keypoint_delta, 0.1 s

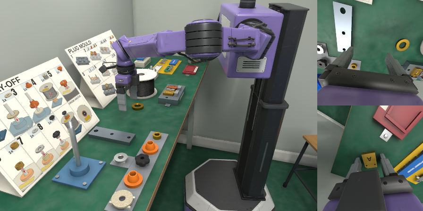R 239 537 1629, 0 100 0, -91 0 -42, 58. L -121 448 859, 0 100 0, 30 0 95, 94. Base. Camera 553, 0 48 88, 100 1 0

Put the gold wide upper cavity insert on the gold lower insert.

R501500500464500483536500517 L500500500 B500500500
